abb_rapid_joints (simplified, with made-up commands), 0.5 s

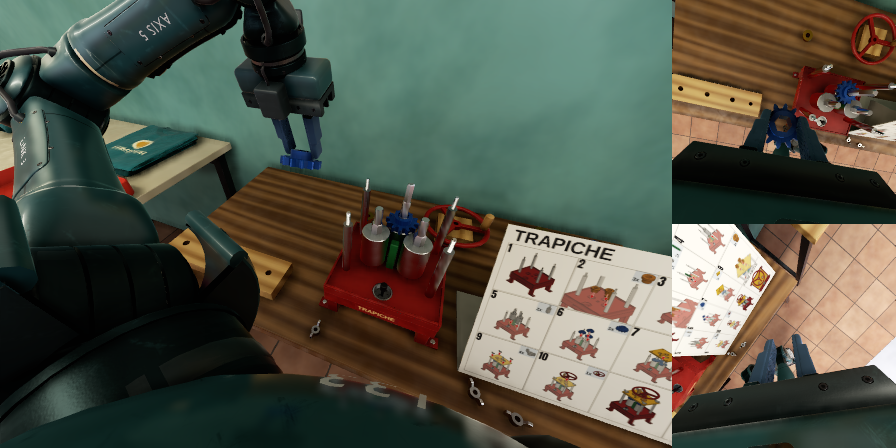R joints 149 80 -116 128 -76 104 -113, 334 -342 345, 23 -8 -97, -34 -94 0, 24. L joints 144 79 -106 126 -74 107 -113, 333 341 370, 25 9 -96, 34 -94 0, 36. Torso joints 328. Base. Head 42 42. Camera 91 56 542, 55 49 -67, 66 -75 0
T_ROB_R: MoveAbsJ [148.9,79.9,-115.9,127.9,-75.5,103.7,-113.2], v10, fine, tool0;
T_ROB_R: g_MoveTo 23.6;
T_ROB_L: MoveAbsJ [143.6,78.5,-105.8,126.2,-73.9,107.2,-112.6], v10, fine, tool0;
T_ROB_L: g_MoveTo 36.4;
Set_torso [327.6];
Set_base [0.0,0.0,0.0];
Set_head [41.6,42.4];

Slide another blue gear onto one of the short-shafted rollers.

T_ROB_R: MoveAbsJ [148.8,79.9,-116.0,127.9,-75.6,103.7,-113.3], v200, fine, tool0;
T_ROB_L: MoveAbsJ [143.6,78.4,-105.8,126.1,-73.9,107.2,-112.6], v300, fine, tool0;
T_ROB_L: g_MoveTo 22.2;
Set_base [-3.5,-63.9,15.1];
